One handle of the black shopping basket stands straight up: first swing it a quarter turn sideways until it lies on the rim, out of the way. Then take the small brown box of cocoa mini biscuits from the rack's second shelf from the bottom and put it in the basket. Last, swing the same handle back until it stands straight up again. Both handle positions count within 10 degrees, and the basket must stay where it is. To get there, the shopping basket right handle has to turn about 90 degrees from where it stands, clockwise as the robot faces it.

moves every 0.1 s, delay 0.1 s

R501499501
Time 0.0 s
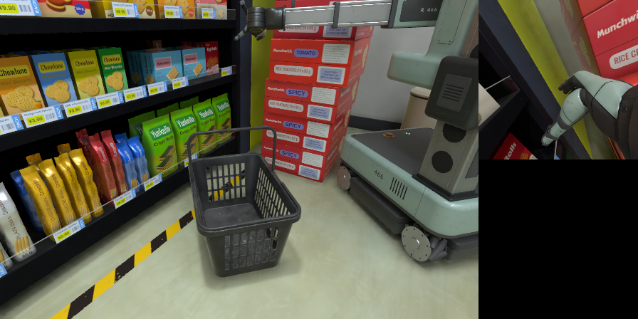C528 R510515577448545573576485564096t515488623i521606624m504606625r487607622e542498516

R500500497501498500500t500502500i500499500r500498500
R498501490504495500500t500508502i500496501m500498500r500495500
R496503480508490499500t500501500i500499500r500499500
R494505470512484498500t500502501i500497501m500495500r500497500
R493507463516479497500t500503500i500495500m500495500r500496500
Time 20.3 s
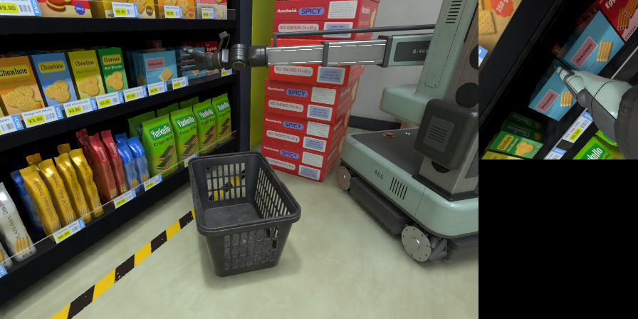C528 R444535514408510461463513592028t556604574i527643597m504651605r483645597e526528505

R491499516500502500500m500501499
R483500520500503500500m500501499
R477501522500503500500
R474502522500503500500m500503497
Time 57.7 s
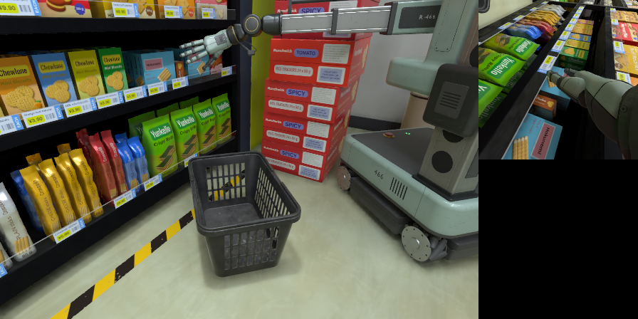C528 R465533533438547563430503429049t569588587i535646594m506657597r477648594e538504518

hold
hold
hold
hold
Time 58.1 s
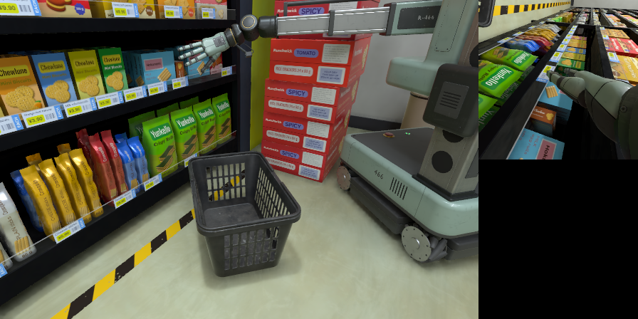C528 R462535530432550554438500421049t569588587i535646594m506657597r477648594e536505521

hold
R504496508501506501500
R507492515502512502500
R509490523503517503500
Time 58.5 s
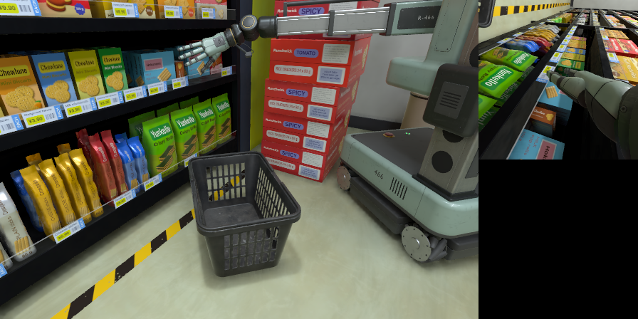C528 R462535531433549555437500423049t569588587i535646594m506657597r477648594e537505520

R508489527503520504500
R506491531504523505500
R504492534505524505500
R499493536506525505500
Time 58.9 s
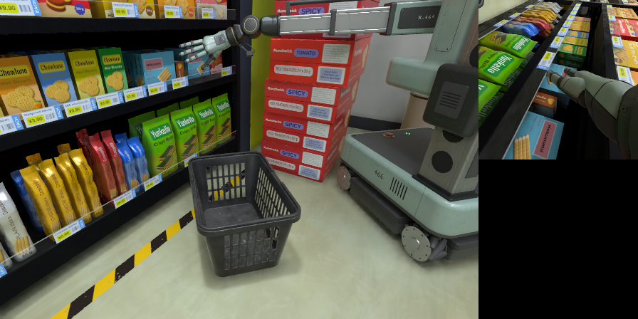C528 R465532540445545570422500438049t569588587i535646594m506657597r477648594e538504518

R494494538507524504500
R486495537506521504500
R480497535505517503500
R475499532503512502500
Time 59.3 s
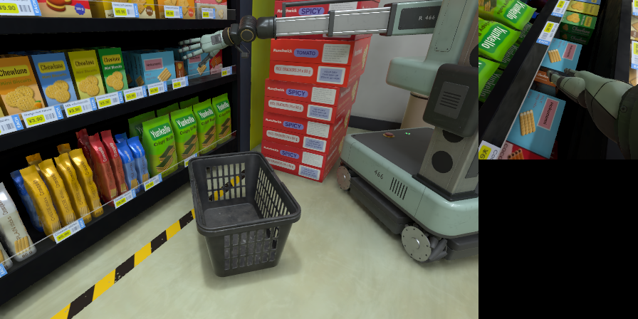C528 R464531552462539584409500458049t569588587i535646594m506657597r477648594e531506517

R473501530502509501500
R472503527501506501500
R473505524499505500500
R477507519
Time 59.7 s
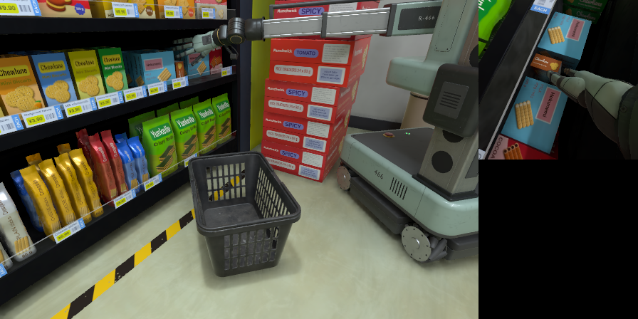C528 R456531561470536588405500467049t569588587i535646594m506657597r477648594e520508522

R482509514
R488511509
R493513506
R498510503
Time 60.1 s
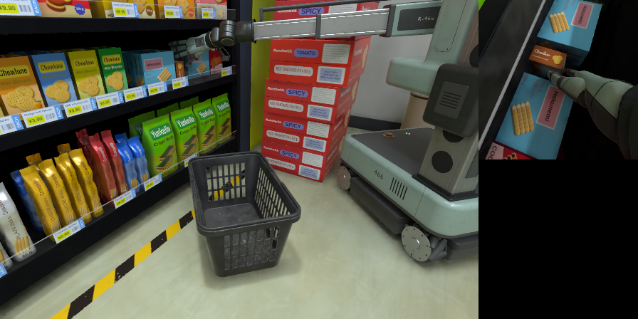C528 R450534565472537588405500469049t569588587i535646594m506657597r477648594e515510525

R501507500
R505504498500500499500
R509502496
R514501494i505499500
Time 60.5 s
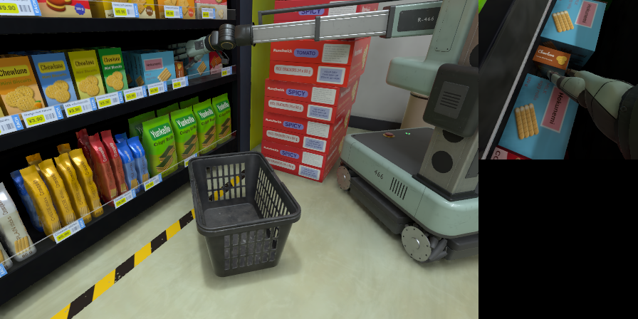C528 R450536565471538588405499469050t569588587i530647593m506657597r477648594e516512525

R518500492
R521500491500500498500i506499500
R523500490i507500498
R524499490500500497500i508501496
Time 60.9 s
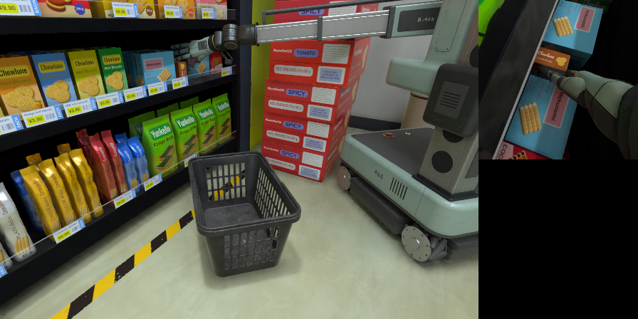C528 R455536563471538588405499470049t569588587i530645595m506657597r477648594e521511522

R524499490i509501495
R523499490500500496500i509501495
R522500490i510501494
R520500491500499496500i511502494
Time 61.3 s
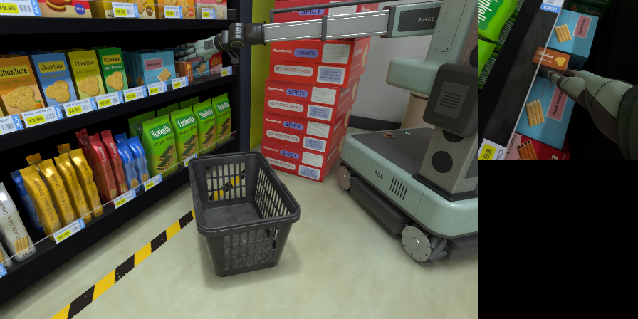C528 R462536560472539588405500470049t569588587i531646594m506657597r477648594e527510520

R518500492i511502493
R516499493500499496500i511502493
R513499494i511501493
R509493496i511501494
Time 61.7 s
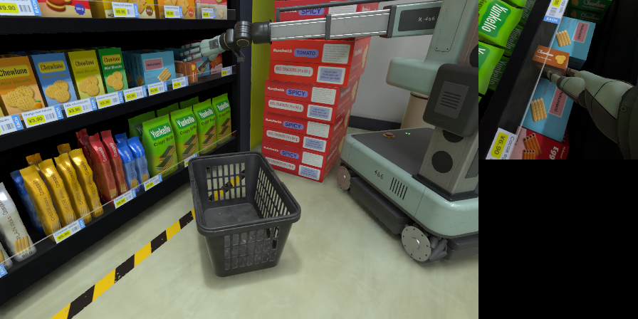C528 R467535557473540587405501470050t569588587i533648590m506657597r477648594e531509518

R506486497501498497500i510500494
R505480495501496497500
R505478491501494497500i506499497
R506481485500491498500i498499503
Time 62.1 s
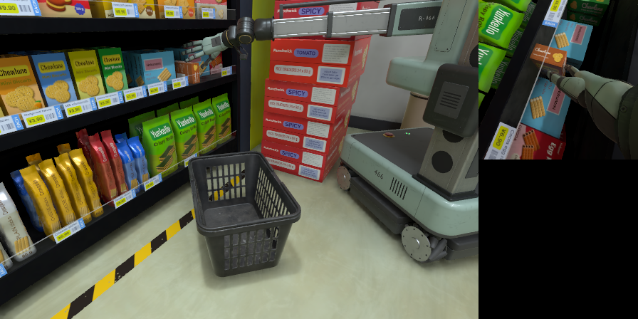C528 R469532556472541587405504468050t569588587i543648585m506657597r477648594e533504517

R505487479499488499500i492498508
R503493474498484499500i491497508
R501498471497481500500i494498505
R498501470496480500500
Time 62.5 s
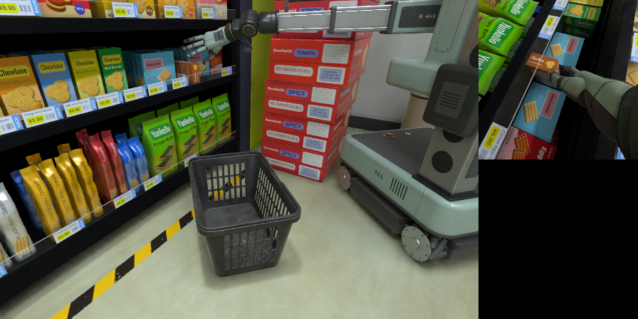C528 R470528549462542582410505456049t569588587i536646592m506657597r477648594e538501516

R496503471496479500500
R493506472495478499500
R491510473495477499500
R488513472494476499500
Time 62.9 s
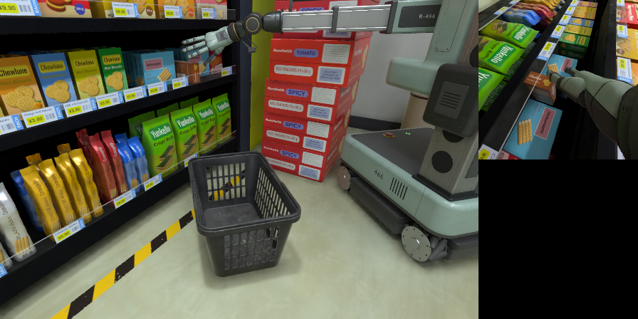C528 R467530540445546570422504437049t569588587i534646593m506657597r477648594e540501518

R486515473494475499500
R488512479496480500500
hold
hold
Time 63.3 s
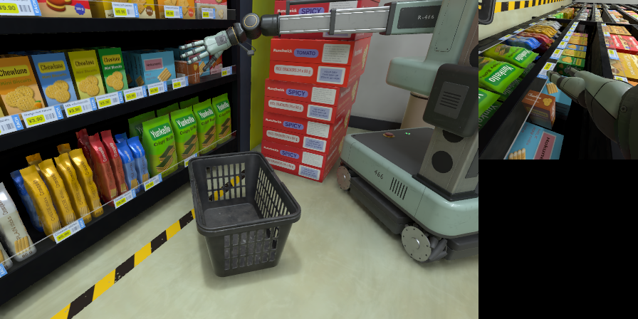C528 R463534531431550553439501421049t569588587i534646593m506657597r477648594e537505522

R499500499499498500500
hold
hold
hold
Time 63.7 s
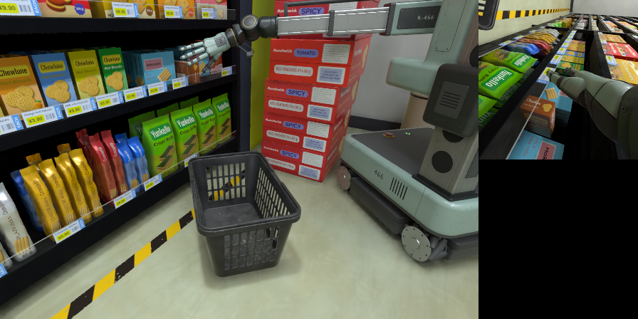C528 R462535530430550551442500419049t569588587i534646593m506657597r477648594e537505522

Rt503492505i498496506m500498503
Rt504466521i494485517m499491510r502495506
Rt485433536i490475524m499471523r505484516
R500499500t455416532i489468524m498459523r508473522
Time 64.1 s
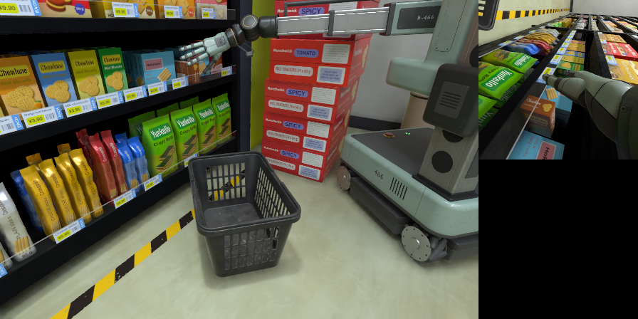C528 R462535530430550551442500419067t572558607i529633608m505646609r479642600e537505522

Rt448436518m499466516r508469520
Rt458461503i496484508m499480507r505482510
Rt481482497m500489502r503485506
Rt491491497
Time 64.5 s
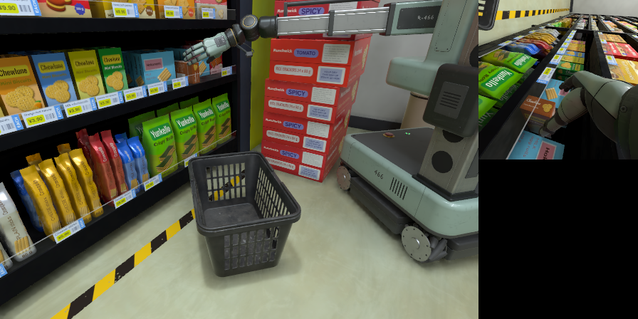C528 R462535530430550551442500419096t519492624i521607624m504611626r487613619e537505522

R500499501t496501500i500498501m500494500r501492502
R494504504t498507501i500495502m500494500r500493501
R487509508t499510501i500492501m500491500r500491500
R480515512t500511500i500490501m500490500r500490500
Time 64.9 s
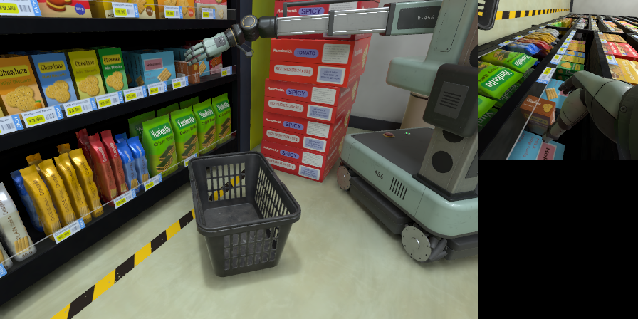C528 R461536531430550551442500419091t515496625i521601626m504602625r488602622e535506523

R475518514t500511500i500490500m500489500r500489500
R476518514t500511500i500490500m500489500r500489500
R478516514t500505500i500496500m500495500r500495500
R481513513t500505500i500496500m500495500r500495500
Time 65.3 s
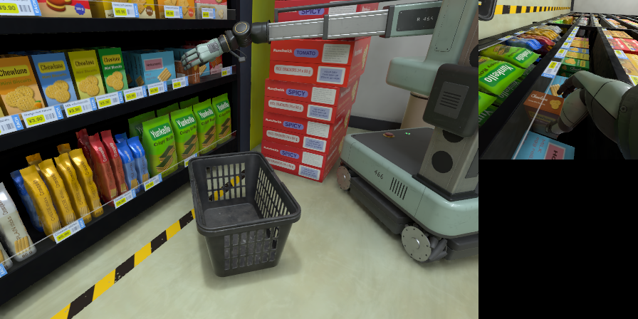C528 R453542535430550551441500419066t515508625i521589626m504589625r488590622e528511527

R484511512t500505500i500497500m500495500r500495500
R489508508t500504500
R494504505t500503500i500496500m500495500r500495500
Rt500503500i500496500m500495500r500495500
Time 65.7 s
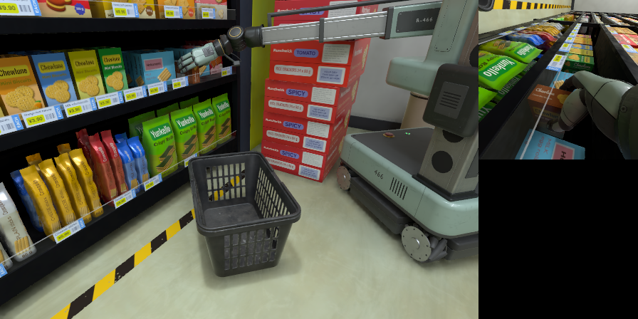C528 R449545538430550551441500419058t515512625i521586626m504584625r488585622e524513530

Rt500503500i500496500m500495500r500495500
R500499500t500503500i500496500m500495500r500495500
Rt500503500i500496500m500495500r500495500
Rt500503500i500496500m500495500r500495500
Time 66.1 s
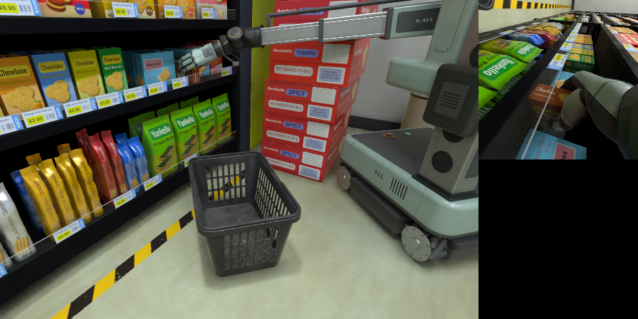C528 R449545538430550551441500419049t515515625i521581626m504578626r488578622e524514530

Rt500504500i500495500m500495500r500495500
Rt500504500i500495500m500495500r500495500
Rt500504500i500494500m500495500r500495500
Rt500499500i500494500m500499500r500495500
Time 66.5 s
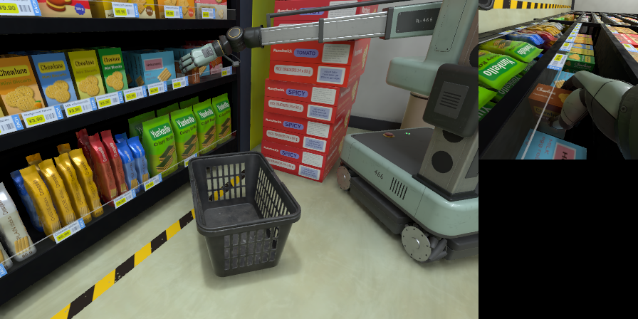C528 R449545538430550551442500419041t515518625i521575626m504573626r488573622e524514530

Ri500494500r499500500
Ri500494500r500501500
R500494501t500506499i500498499m500498499r500499500
R500488501t501512498i500497499m500496499
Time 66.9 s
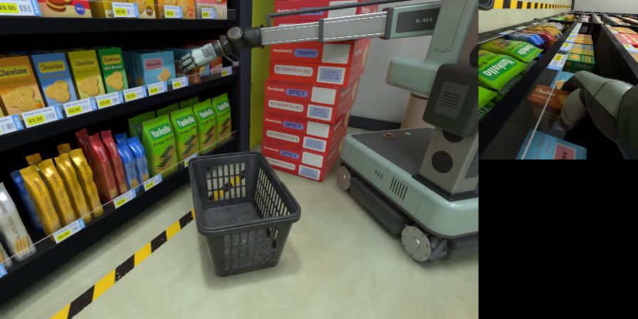C528 R449545538430550551442500419040t515516625i521570626m504572625r487572622e524513530

R500482501t501516497i500495498m500495499
R500478501t501513498r500498499
R500474501501500501500t500512498i500493499r500497499
R501470500501500502500
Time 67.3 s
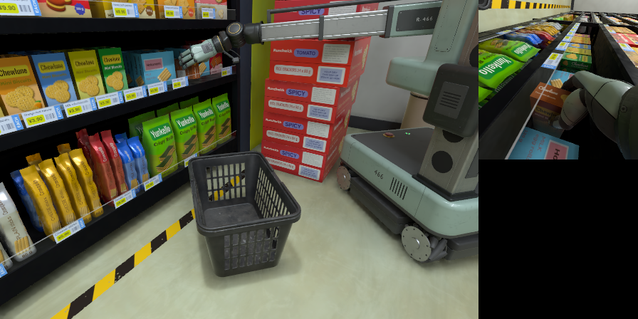C528 R449539538430550551442500419037t516519624i521571625m504571625r487571621e523509530

R508470495502500503500r500499500
R517473489
R529480480502500503500
R539487473
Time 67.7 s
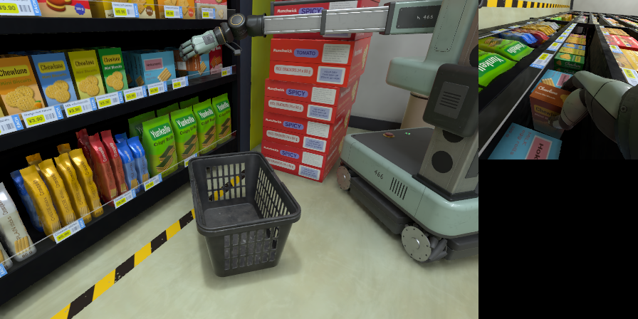C528 R452531536428547551442500419037t516519624i521571626m504571625r487571622e528503527

R547494468
R550497466
R551498465501500501500
R551498464
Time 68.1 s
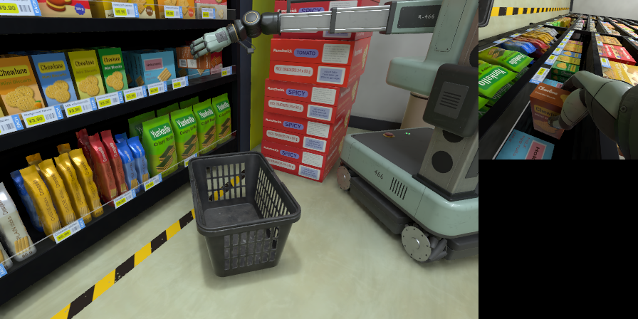C528 R467530525428546552442500419037t516519624i521571626m504571625r487571622e543502517

R552498465501500502500
R551499464500500501500
R548502462497500498500
R544507460493500494500t498512498r500498499
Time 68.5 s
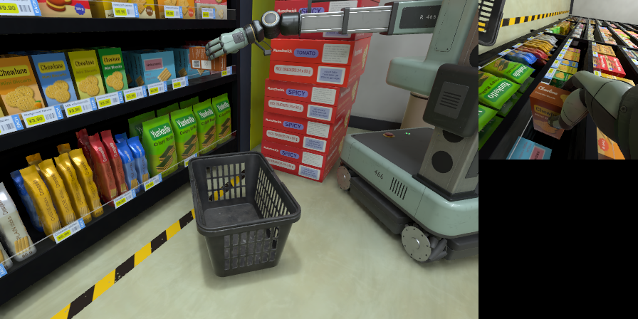C528 R482530514428545552441500419037t516519624i521571626m504571625r487571622e558502507

R535515454487499488500
R527523449483499483500
R519529445480499479500
R514533445478500476500
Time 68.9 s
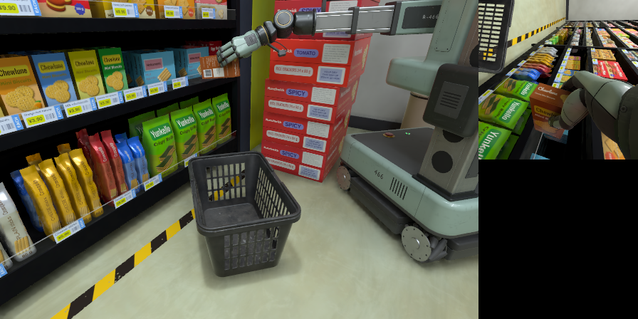C528 R492537499435562544442496419037t515519624i521571626m504571625r487571621e564502498

R510534445478500475500
R507534447478501475500
R505533448479501475500
R503533450479501475500
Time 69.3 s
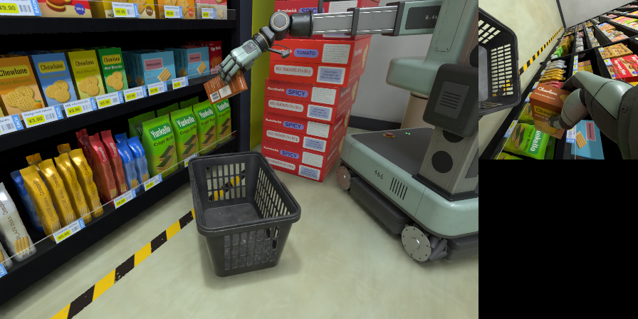C528 R495548481454585527440493421037t515519624i521571626m504571625r487571621e557504491

R502533451480501475500
R501533453480502474500
R501533454480502474500
R500532455480503474500
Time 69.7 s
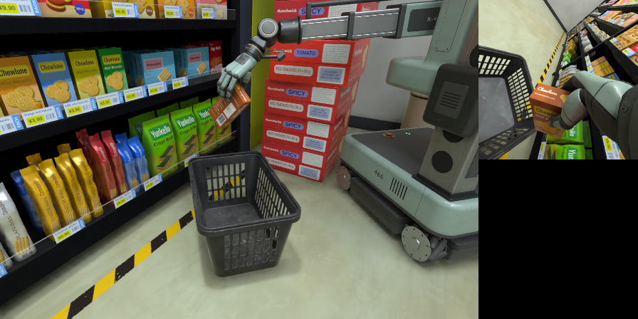C528 R496559466479597508436493423037t515519624i521571626m504571625r487571621e546509485

R500533457480503474500t501512498r501499500
R499533458480503474500
R498532459480504475500
R498533460481504475500
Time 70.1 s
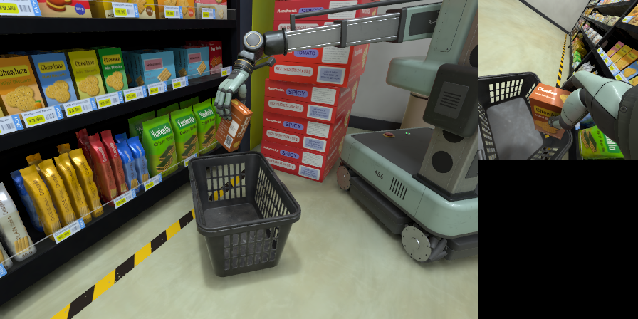C528 R497570452506599487432495427037t515519624i521571626m504571625r488571621e534518481

R498531464482504476500
R498529468483504478500
R498525475486503482500
R499520481490503486500
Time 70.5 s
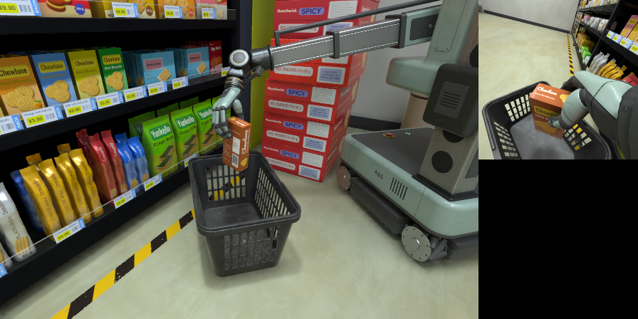C528 R497579440528591469428498431037t515519624i521571626m504571625r488571621e525530479

R500513488
R500506494497501496500
hold
hold
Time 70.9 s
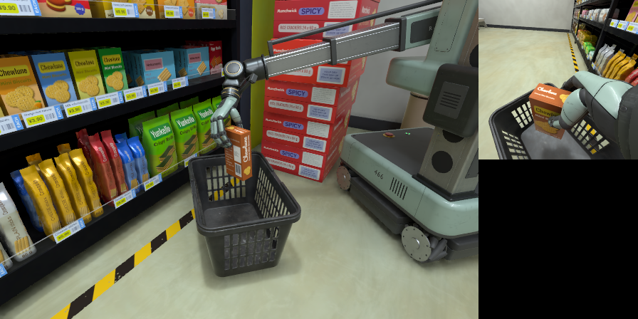C528 R497583437534587464427500432037t515519624i521571626m504571625r488571621e522535478

R500499500499500500500
hold
hold
hold
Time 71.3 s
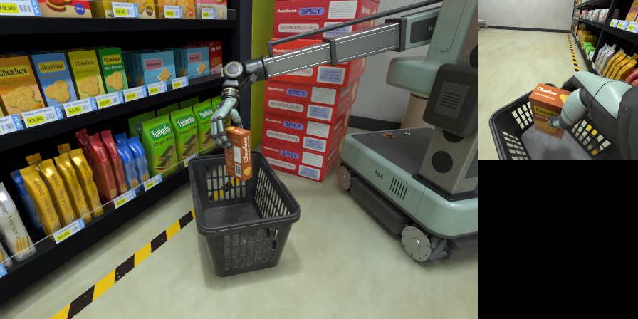C528 R497583437534587463427500432037t515519624i521571626m504571625r488571621e522535478

R500501501m500495498
R500506501e499508500
R500513501e499514500
R500520501e499521499
R501526500e500527500
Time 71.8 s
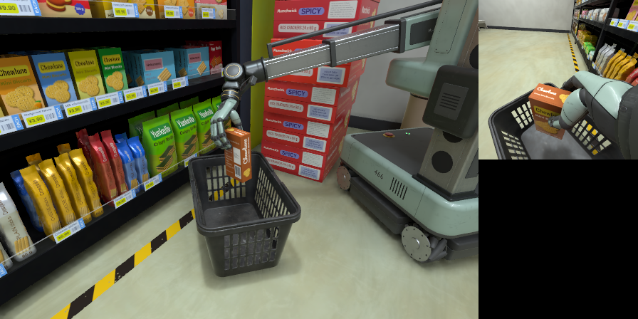C528 R497586437534587463427500432037t515519624i521571626m504571625r488571621e522538478

R501529500e500530500
R501529500e500530500
R500526501e499527500
R500524501e499526500
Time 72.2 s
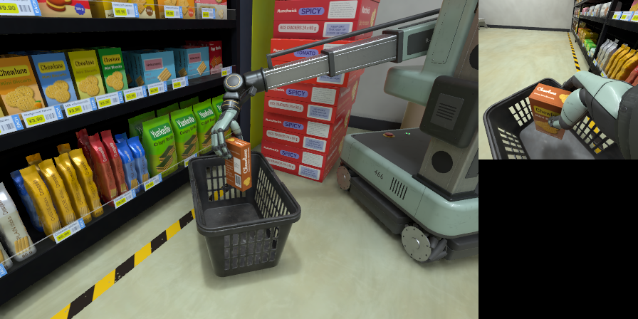C528 R497595437534587463427500432037t515519624i521571626m504571625r488571621e522547478

R500526501e499528500
R500528500e499530499
R500529500e499531499
R500531500e499532499
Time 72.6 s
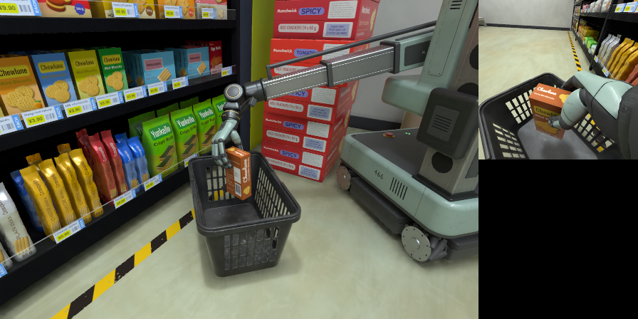C528 R497603437534587463427500432037t515519624i521571626m504571625r488571621e522556478

R500527500e499529500
R500528501e499529499
R500526501e499528499
R500529501e499530499
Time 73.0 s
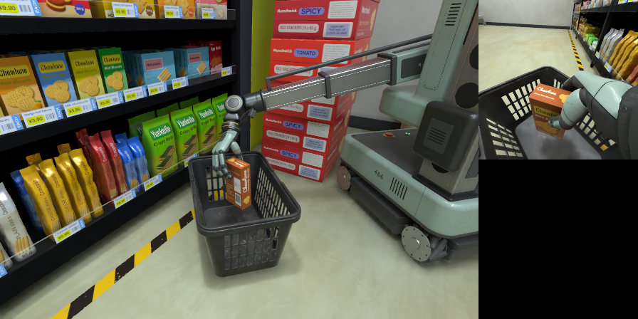C528 R497612437534587463427500432037t515519624i521571626m504571625r488571621e522565478

R500529500e499531499
R500530500e499532499
R501530500e500532500
R501528500e500530500
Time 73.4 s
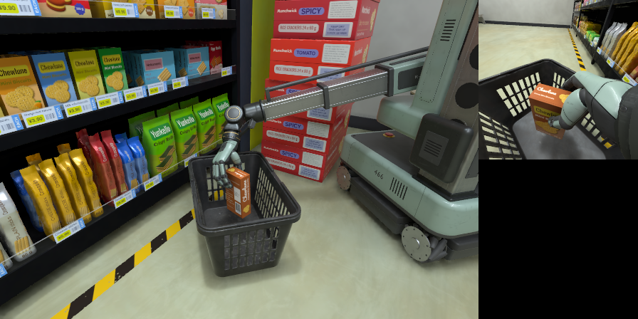C528 R497622437534587463427500432037t515519624i521571626m504571625r488571621e522575478

R501524500e500526500
R500517500
hold
hold
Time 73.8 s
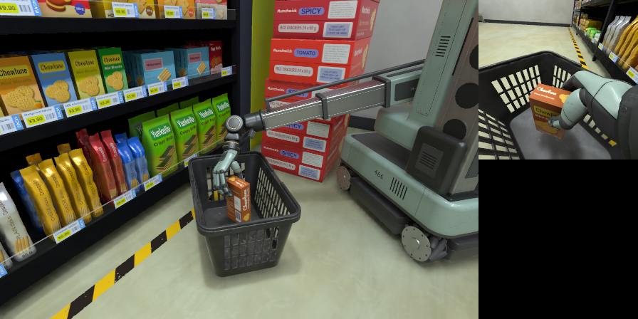C528 R497629437534587463427500432037t515519624i521571626m504571625r488571621e522582478

R500501501
hold
hold
hold
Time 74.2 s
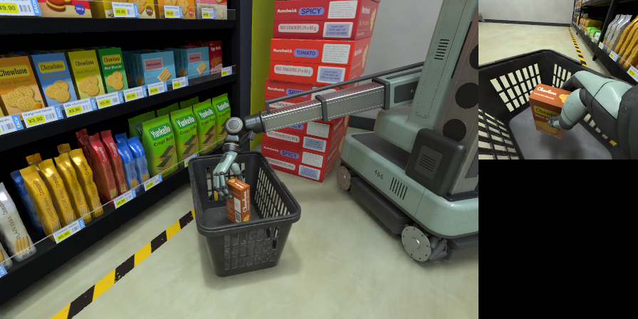C528 R497630437534587463427500432037t515519624i521571626m504571625r488571621e522582478

R501509500t502512498r499499500
R501519500500500501500
R501531500501500502500
R501537500501500503500
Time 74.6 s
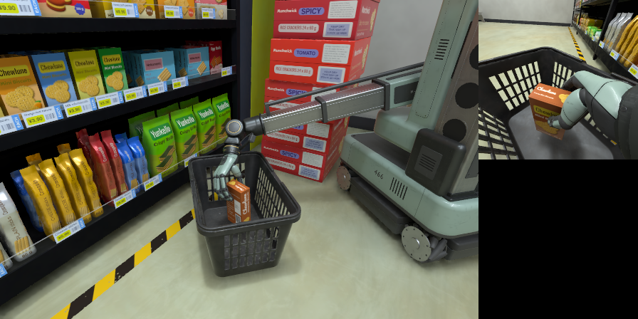C528 R497635437533587463427499432037t516519624i521571626m504570625r487571621e522586478

R502537500501500503500
R501532500500500503500
R501525500t499512498m501496499r500499500
R500519500t499509499i500495499m501497499
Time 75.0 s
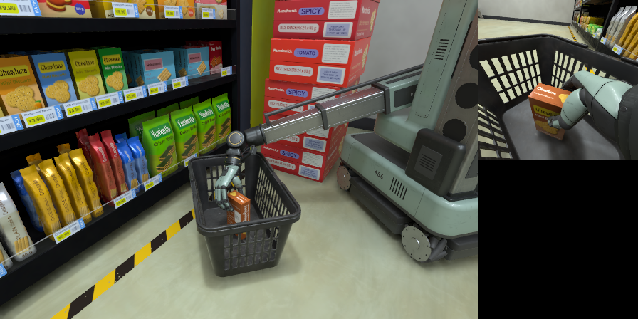C528 R497645437531588464427498432037t516519624i521571626m504570625r487571621e523595478

Rt500503500i500498500m500499500
Rt501500500i500501500m499500500r500501500
Rt501500500m499501500
Rt500499500i500501500m500501500r500502500
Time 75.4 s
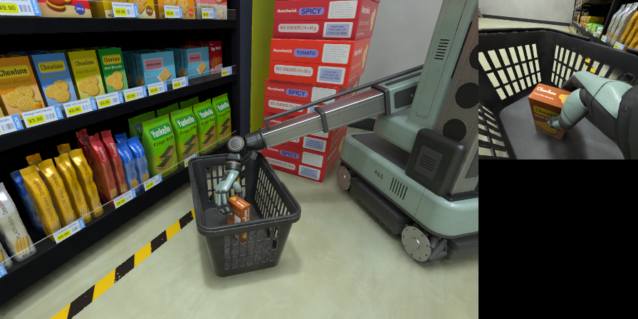C528 R497648437530588464427497432041t516517625i521572626m504572625r487572622e523598478

Ri500501500m500501500r500502500
Rt500497500i500503500m500503500r500503500
Rt500494500i500508500m500508500r500508500
Rt499491500i500511500m500511500r500511500
Rt499490500i500512500m500512500r500513500
Ri500509500m500509500r500510500
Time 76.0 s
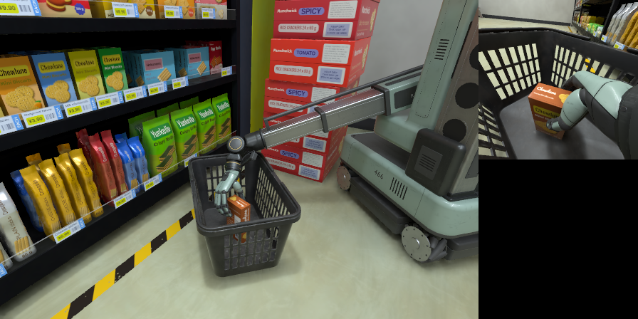C528 R497649437531588464427497432056t516510625i521581626m504581625r487581622e523598478

Rt500497500
R500497501
R499491502500500501500
R497483504500499502500
